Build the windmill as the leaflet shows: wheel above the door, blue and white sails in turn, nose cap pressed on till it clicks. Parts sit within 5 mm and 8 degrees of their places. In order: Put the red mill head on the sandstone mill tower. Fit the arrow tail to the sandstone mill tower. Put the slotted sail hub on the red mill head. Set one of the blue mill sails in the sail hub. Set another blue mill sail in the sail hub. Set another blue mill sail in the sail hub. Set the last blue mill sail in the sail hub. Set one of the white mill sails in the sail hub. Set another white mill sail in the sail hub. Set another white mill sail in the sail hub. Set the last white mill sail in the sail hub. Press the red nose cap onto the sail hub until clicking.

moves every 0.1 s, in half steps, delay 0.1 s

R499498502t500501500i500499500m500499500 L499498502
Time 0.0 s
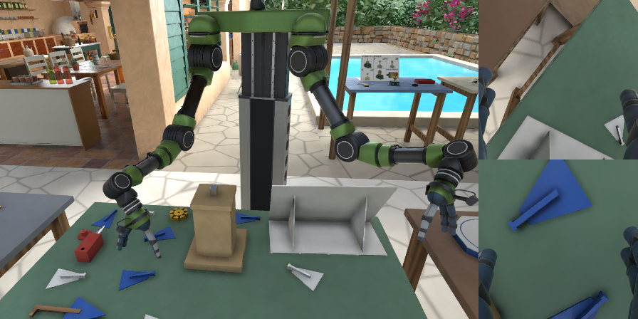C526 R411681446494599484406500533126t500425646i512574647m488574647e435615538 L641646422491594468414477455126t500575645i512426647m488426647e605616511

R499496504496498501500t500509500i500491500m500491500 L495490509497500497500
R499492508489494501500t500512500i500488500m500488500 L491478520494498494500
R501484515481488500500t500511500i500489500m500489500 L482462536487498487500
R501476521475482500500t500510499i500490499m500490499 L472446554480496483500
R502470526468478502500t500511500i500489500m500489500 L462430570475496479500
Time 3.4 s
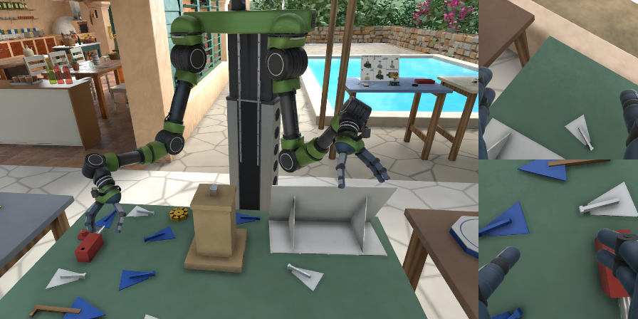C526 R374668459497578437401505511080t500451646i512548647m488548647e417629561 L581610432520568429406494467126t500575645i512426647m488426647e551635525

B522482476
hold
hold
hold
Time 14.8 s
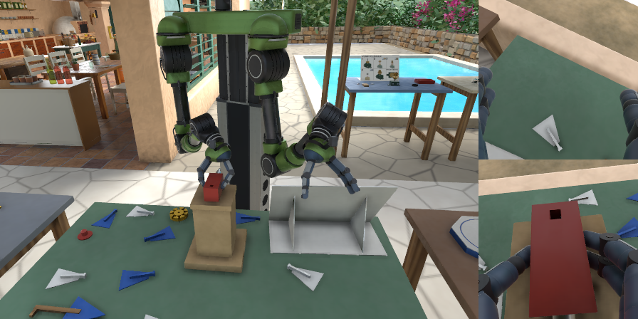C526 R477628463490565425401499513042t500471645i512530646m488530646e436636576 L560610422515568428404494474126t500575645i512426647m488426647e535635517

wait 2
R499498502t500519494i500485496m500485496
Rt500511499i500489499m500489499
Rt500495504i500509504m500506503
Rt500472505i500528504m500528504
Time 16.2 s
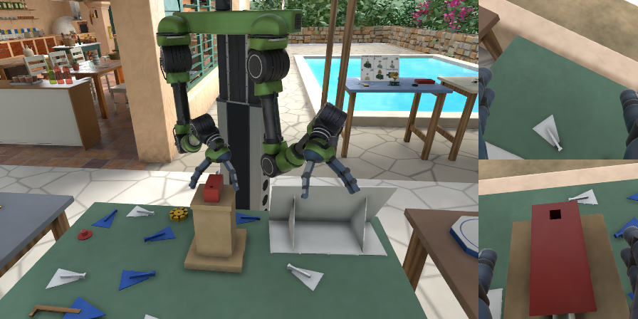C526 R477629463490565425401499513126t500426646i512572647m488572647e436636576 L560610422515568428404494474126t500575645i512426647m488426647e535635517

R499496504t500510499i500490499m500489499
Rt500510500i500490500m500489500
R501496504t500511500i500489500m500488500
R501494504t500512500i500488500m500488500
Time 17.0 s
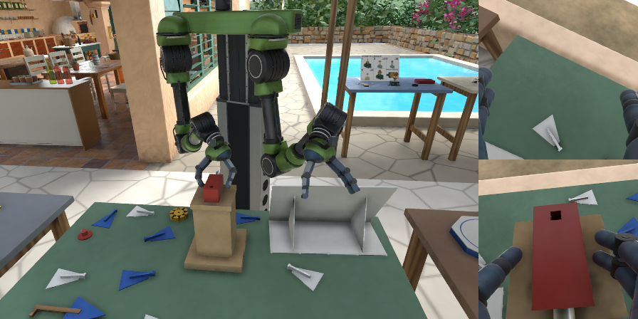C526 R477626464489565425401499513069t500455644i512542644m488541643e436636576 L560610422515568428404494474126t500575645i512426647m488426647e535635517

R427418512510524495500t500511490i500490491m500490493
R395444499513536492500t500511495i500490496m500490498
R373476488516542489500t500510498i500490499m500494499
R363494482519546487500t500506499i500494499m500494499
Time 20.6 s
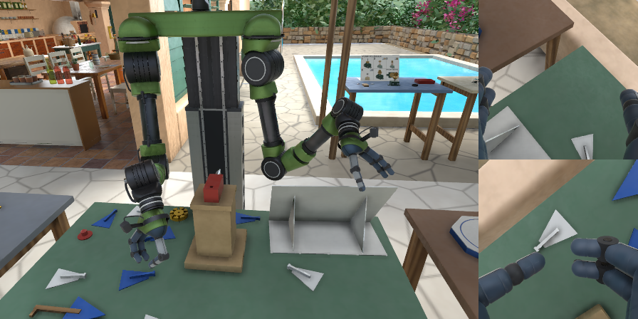C526 R437648395481592467422506562023t500479630i512520631m488519631e417631504 L597610438544568441423494436126t500575645i512426647m488426647e535635514

hold
hold
hold
hold
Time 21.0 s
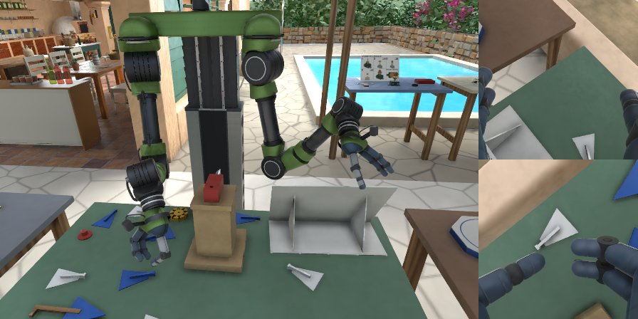C526 R437647396481592466422506562023t500479630i512520631m488519631e417631503 L597610439544568441424493436126t500575645i512426647m488426647e535635514

hold
hold
hold
hold
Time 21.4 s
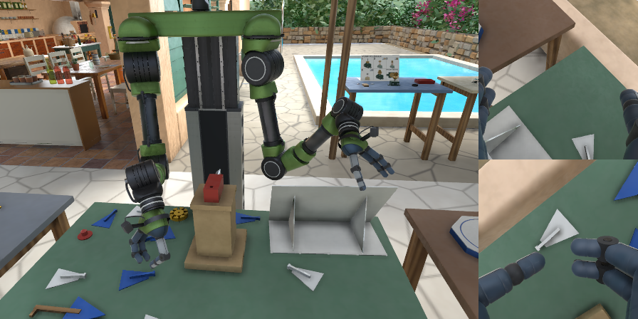C526 R437647395481592467422506562023t500479630i512520631m488519631e417631503 L597610438544568441424494436126t500575645i512426647m488426647e535635514

hold
hold
hold
R476508503501508496500
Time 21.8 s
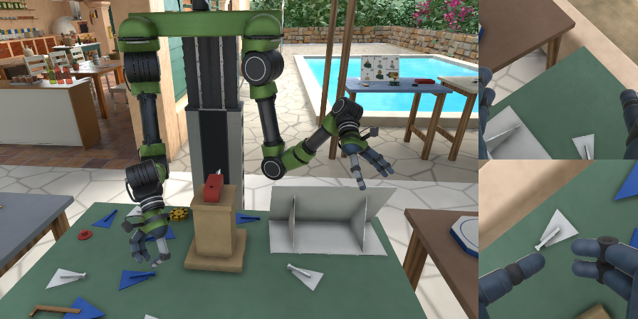C526 R437647395481592467422506562023t500479630i512520631m488519631e417631503 L597610438544568441424494436126t500575645i512426647m488426647e535635514

R451518503504516495500
R418532507508528490500
R394542509510536489500
R377548510511544487500
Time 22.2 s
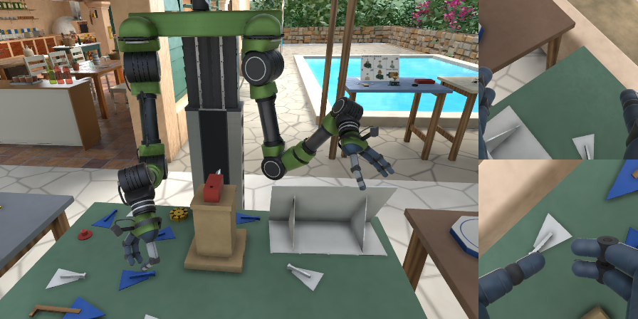C526 R429651396481594471428507569023t500479630i512520631m488519631e416631504 L597610438544568441424494436126t500575645i512426647m488426647e535635514

R370550510513546485500
R370550512513546485500
R370550512511546485500
R370552512511546487500
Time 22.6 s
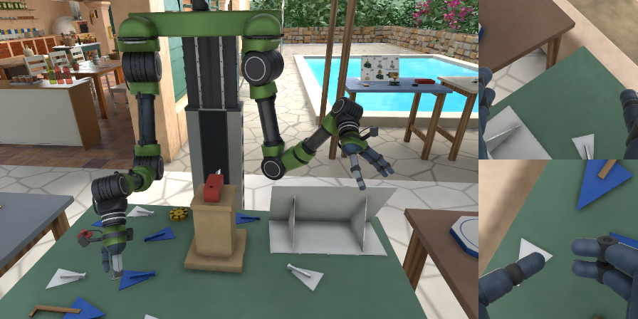C526 R409659397483597483448506585023t500479630i512520631m488519631e411632505 L597610438544568441423494436126t500575645i512426647m488426647e535635514

R370552512511546487500
R370552512513546487500
R370552512511546485500
R369552514511546485500
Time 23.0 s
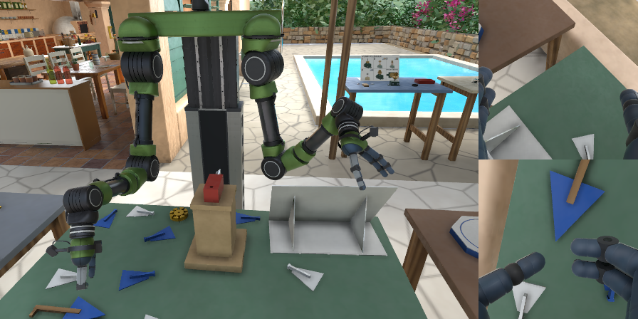C526 R388668399488599493473504596023t500479630i512520631m488519631e405631504 L597610438544568441423494436126t500575645i512426647m488426647e535635514

R369552514511546485500
R369554514513546487500
R375560514513544487500
R401566514509536490500
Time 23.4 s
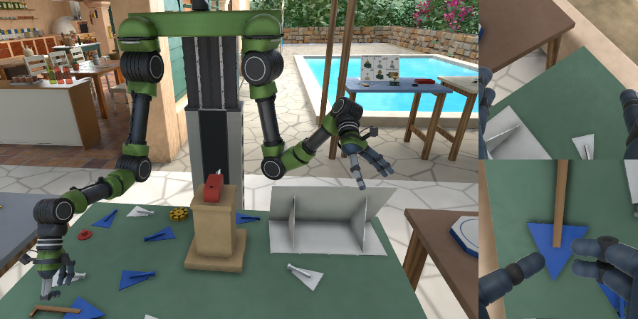C526 R367677401496600502498498600023t500479630i512520631m488519631e398629499 L597610438544568441423494436126t500575645i512426647m488426647e535635514

R431566513504524493500
R463548509
R484526505500506500500
hold
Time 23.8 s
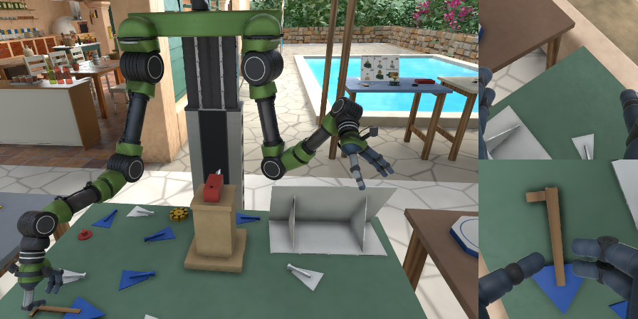C526 R356687402501600506512494599023t500479630i512520631m488519631e393627496 L596610438544568441423494436126t500575645i512426647m488426647e535635514

hold
hold
R499524502493500502500
R499548502489500503500
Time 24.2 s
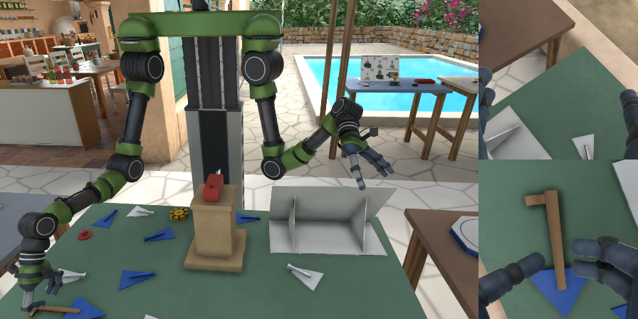C526 R355688402501600506513494599023t500479630i512520631m488519631e393626495 L597610438544568441424494436126t500575645i512426647m488426647e535635514

R501564504489500503500
R499560502
R499546502
R500532500
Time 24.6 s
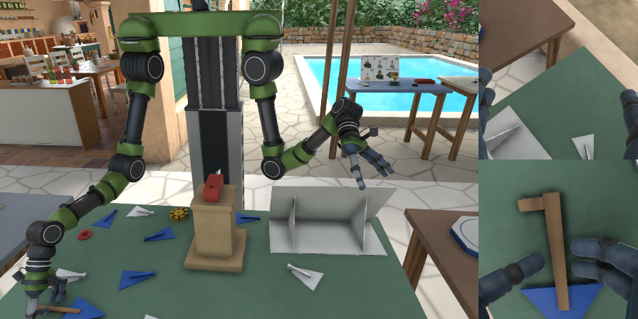C526 R355697402500600501512499599023t500479630i512520631m488519631e393627497 L597610438544568441424494436126t500575645i512426647m488426647e535635514

hold
hold
hold
R501504504
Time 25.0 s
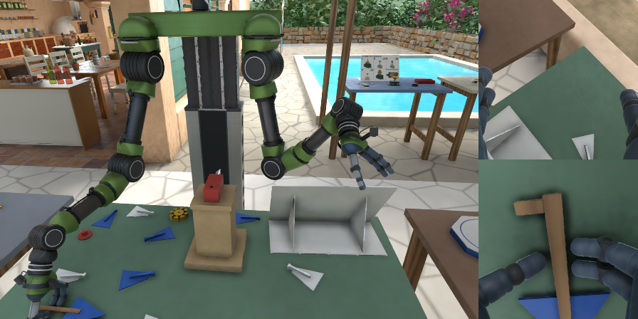C526 R355700402499600500512500599023t500480629i512520631m488519631e393627497 L597610438544568441424494436126t500575645i512426647m488426647e535635514

hold
Rt500498501
Rt500504501i500495500m500495500
hold
Ri500495500m500495500
Rt500504500i500495500m500495500
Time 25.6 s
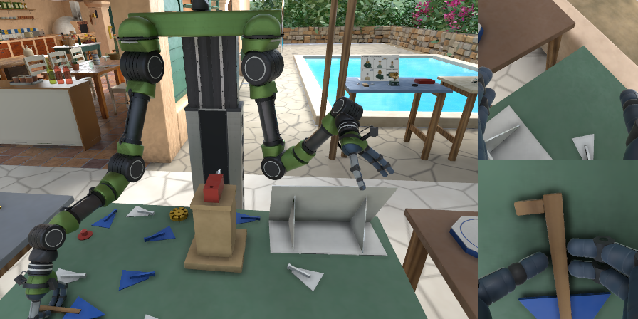C526 R355700402499600500512500599016t500483629i512516631m488516631e393627497 L597610438544568441424494436126t500575645i512426647m488426647e535635514

R501504504t500504500i500495500m500495500
Rt500504501i500495500m500498500
Rt500502499i500498499m500498499
R501504504t500507495i500495496m500494496
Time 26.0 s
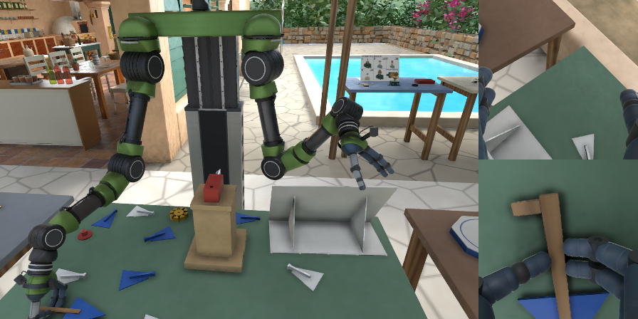C526 R355699402499600500512500599010t500485630i512512632m488513631e393627497 L597610438544568441424494436126t500575645i512426647m488426647e535635514

Rt500512492i500491494m500490494
Rt500513492i500490494m500489494
hold
Ri500490495
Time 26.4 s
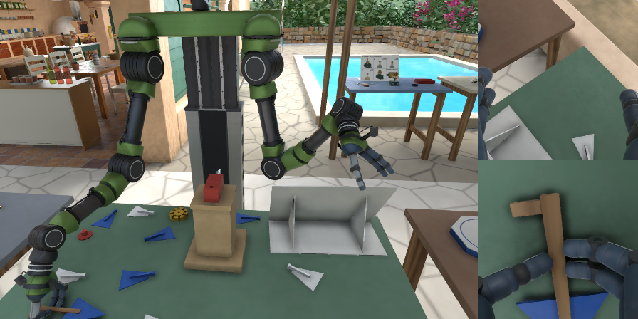C526 R355700402499600500512500599008t500487627i512512630m488512630e393627497 L597610438544568441424494436126t500575645i512426647m488426647e535635514

R499492502
R499476502
R503448503497494501500
R509418505494484504500
R516410507491472510500
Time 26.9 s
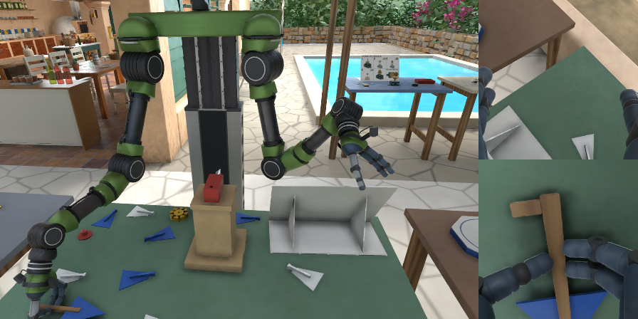C526 R355697402499600500512500599008t500487627i512512630m488512630e393628497 L597610438544568441424494436126t500575645i512426647m488426647e535635514

R522420511487464515500
R525438513484460518500
R525454513483458520500
R525462513481458519500
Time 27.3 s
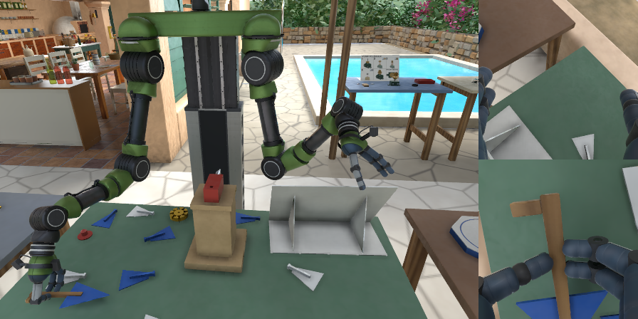C526 R358684403493599493494507600008t500487627i512512630m488512630e397631504 L597610438544568441424494436126t500575645i512426647m488426647e535635514

R526466511481458521500
R526466511478458522500
R529466509478460522500
R531464508476462522500
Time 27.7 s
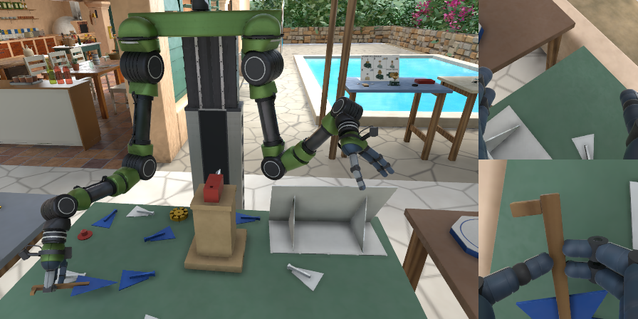C526 R362678405485597479470515594008t500487627i512512630m488512630e400634512 L597610438544568441424494436126t500575645i512426647m488426647e535635514

R534460507476462522500
R538456506474462523500
R541452505474462523500
R545448504472464522500
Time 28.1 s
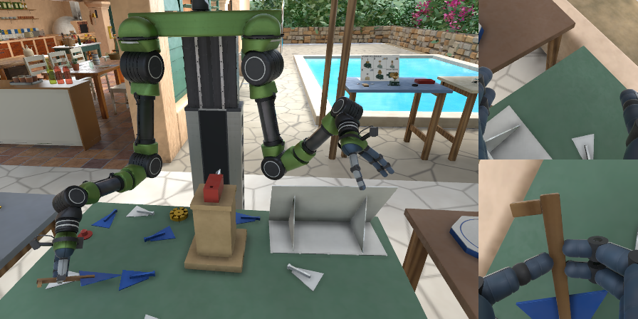C526 R367672405479590463448522582008t500487627i512512630m488512630e404635519 L597610438544568441424494436126t500575645i512426647m488426647e535635514

R547442505472464520500
R551438504470464520500
R555436505470464520500
R559434505468464519500
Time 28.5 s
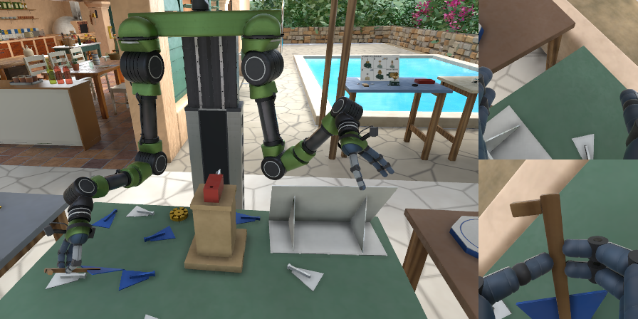C526 R375663405478580445429526566008t500487627i512512630m488512630e407637527 L597610438544568441424494436126t500575645i512426647m488426647e535635514

R563430506469464517500
R567426507468462515500
R572424507468462515500
R573422509466464514500
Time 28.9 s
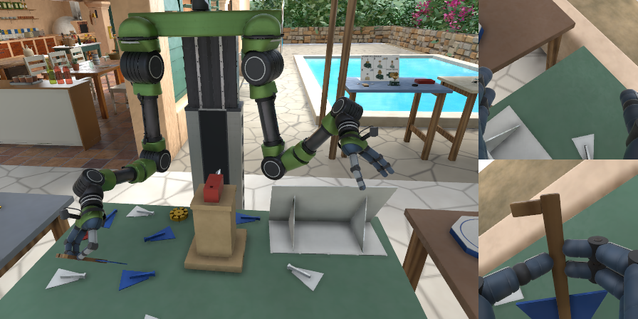C526 R385651406483567428415528545008t500487627i512512630m488512630e410637533 L597610438544568441424494436126t500575645i512426647m488426647e535635514

R572424511466464514500t500511494i500489494m500489494
R572426513465464516500
R569430514467464519500
R557444512474470517500
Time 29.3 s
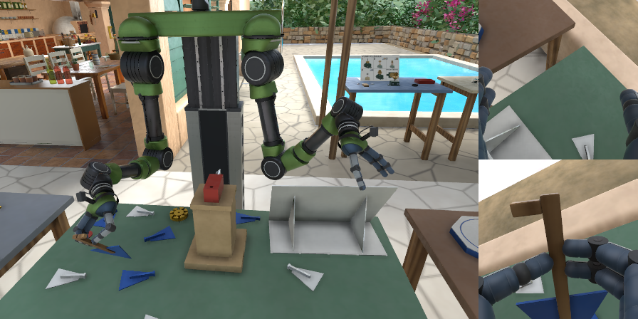C526 R397639407495551414406526522008t500487627i512512630m488512630e411637537 L597610438544568441424494436126t500575645i512426647m488426647e535635514

R537464510
R515482505492492504500
hold
hold
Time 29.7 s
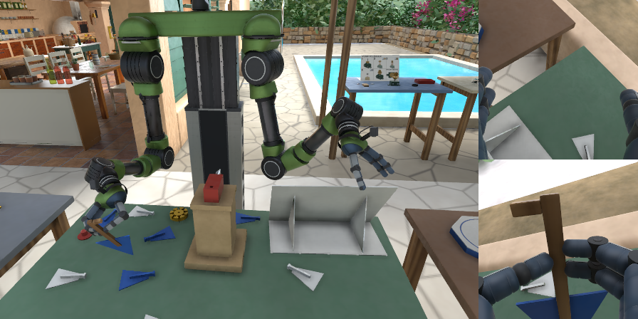C526 R405632408502541409403521507008t500487627i512512630m488512630e412637539 L597610438544568441424494436126t500575645i512426647m488426647e535635514

hold
R519482506489488507500
R541466511480478515500
R556454516472472522500
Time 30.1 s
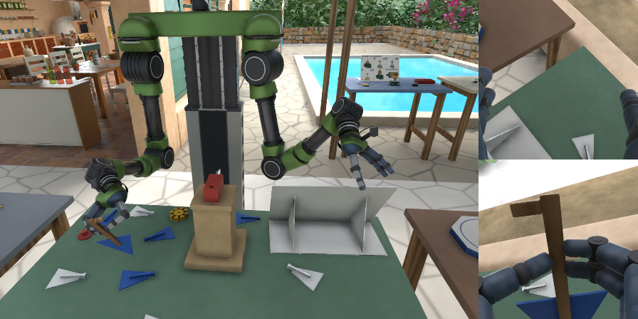C526 R407630408505538408402520503008t500487627i512512630m488512630e412637539 L597610438544568441424494436126t500575645i512426647m488426647e535635514

R561452518469470524500
R561454520469468525500
R561458520470468526500
R558464521470468528500
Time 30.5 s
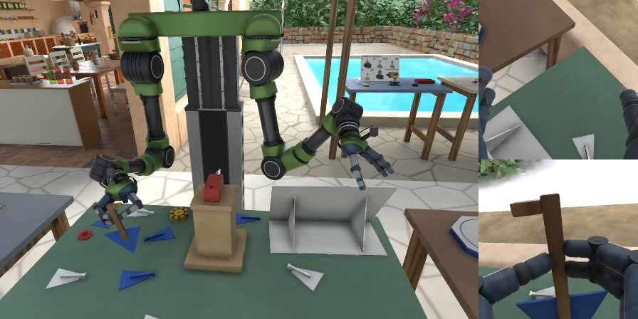C526 R417622411516524404401505485008t500487627i512512630m488512630e412637540 L597610438544568441424494436126t500575645i512426647m488426647e535635514

R558470521470470528500
R556474521469470530500
R556476521471470531500
R556476522471470531500
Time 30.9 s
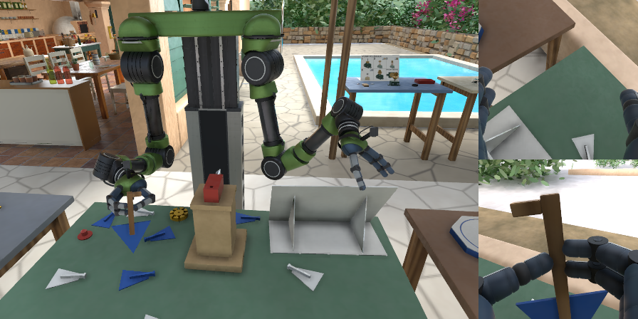C526 R427617414530512405406486469008t500487627i512512630m488512630e412637541 L597610438544568441424494436126t500575645i512426647m488426647e535635514

R556478522472470529500
R556478522470470528500
R554480522470470528500t500510495m500488493
R553480524468470527500
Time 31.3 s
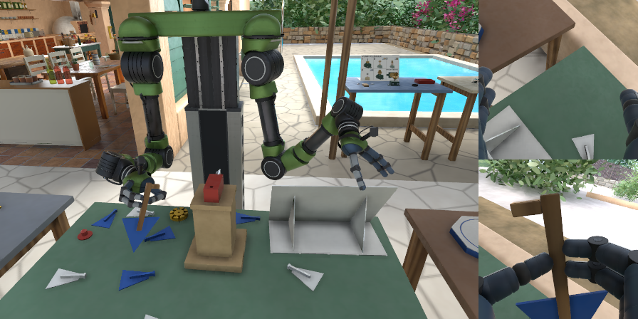C526 R436614417544502410416465458008t500487627i512512630m488512630e411637540 L597610438544568441424494436126t500575645i512426647m488426647e535635514

R553480524468470527500
R553480526468470527500
R551482525468468527500
R551484525469468525500
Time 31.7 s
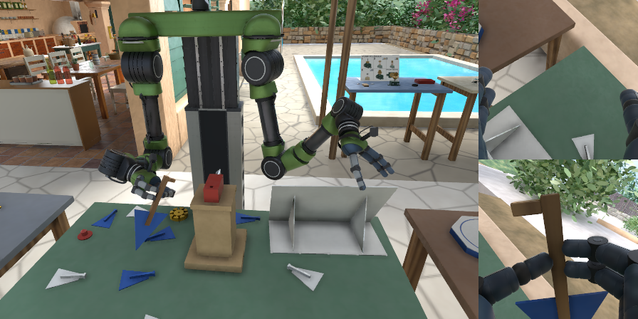C526 R445610421559495419431445454008t500486628i512512630m488512630e411637538 L597610438544568441424494436126t500575645i512426647m488426647e535635514

R549486524469468525500
R548486526469470525500
R548488526467470525500
R548488528467470525500
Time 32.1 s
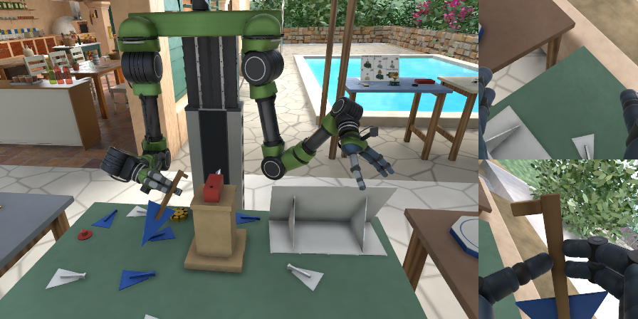C526 R454608425573491432448428454008t500486628i512512630m488512630e410637534 L597610438544568441424494436126t500575645i512426647m488426647e535635514

R548490528467468525500
R545492529467468523500
R543494529467468523500
R541496528467468523500
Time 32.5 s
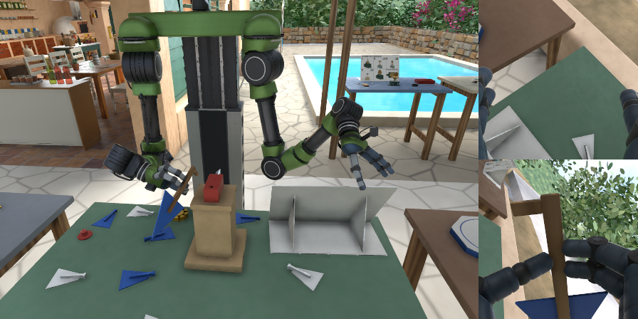C526 R462607430585490448466414462008t500486628i512512630m488512630e410637530 L597610438544568441424494436126t500575645i512426647m488426647e535635514

R541498530467468523500
R538502531469468524500
R538504533468466521500
R535512535470466522500
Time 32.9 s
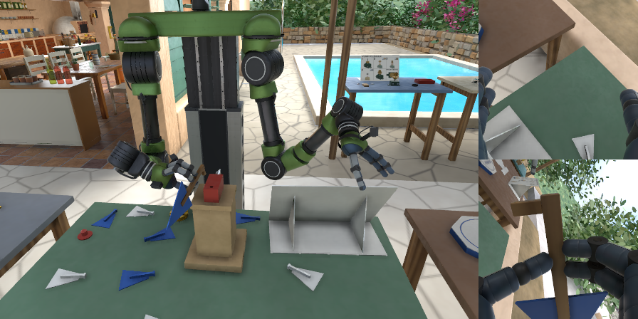C526 R469607435594493465483405474008t500486628i512512630m488512630e411637526 L597610438544568441424494436126t500575645i512426647m488426647e535635514

R532520536470466520500
R527532532473470518500
R520540528479476514500
R511532518487484508500
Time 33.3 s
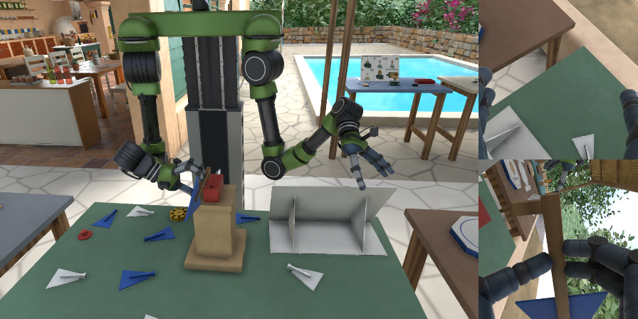C526 R474611441599499484497401488008t500486628i512512630m488512630e412636523 L597610438544568441424494436126t500575645i512426647m488426647e535635514

hold
hold
hold
hold
R501512503504502506500
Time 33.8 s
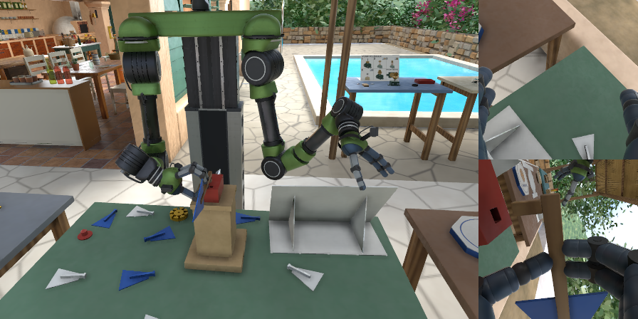C526 R475614442599501489500400492008t500486628i512512630m488512630e412636523 L597610438544568441424494436126t500575645i512426647m488426647e535635514

R502522501508502509500
R502526501
R500520500
R499512502
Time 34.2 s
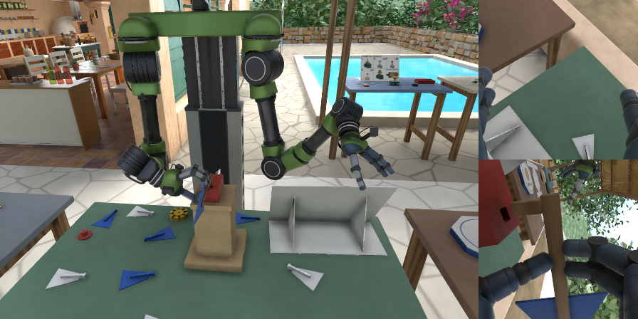C526 R476617442599505488504401489008t500486628i512512630m488512630e412636523 L597610438544568441424494436126t500575645i512426647m488426647e535635514

R499508502499500502500
R500506500
R501504498
R503502497
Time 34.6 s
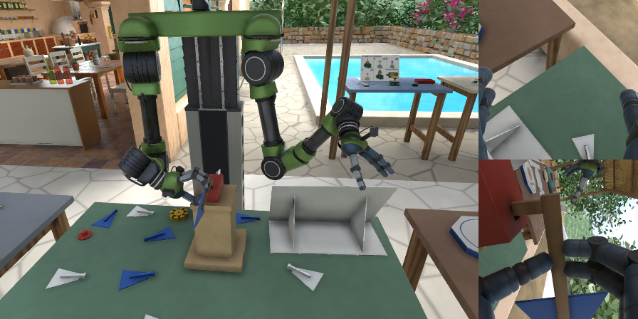C526 R476619442599506488505401489008t500486628i512512630m488511630e412636524 L597610438544568441424494436126t500575645i512426647m488426647e535635514

R503500497498500499500
R501498498494500494500
R497496501487500489500
R496496507482500486500
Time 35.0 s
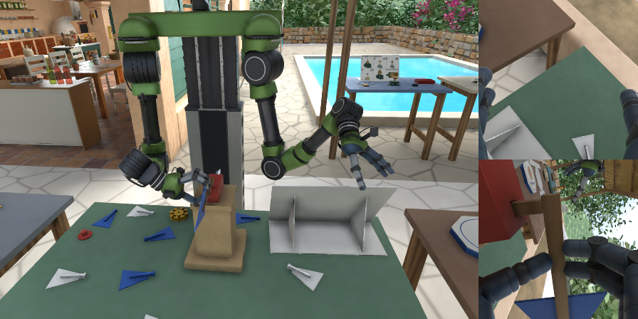C526 R477619441599505488504401490008t500486628i512512630m488511630e412636523 L597610438544568441424494436126t500575645i512426647m488426647e535635514

R493496508480500485500
R493500508
R496504507492502493500
hold
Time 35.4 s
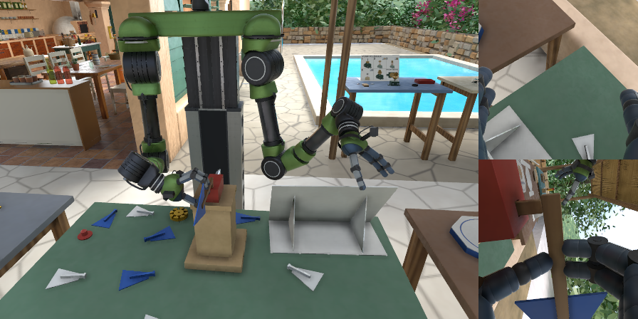C526 R476619442599497489496400499008t500486628i512512630m488511630e411637527 L597610438544568441424494436126t500575645i512426647m488426647e535635514

R499502504
hold
hold
R499504502
R499510502
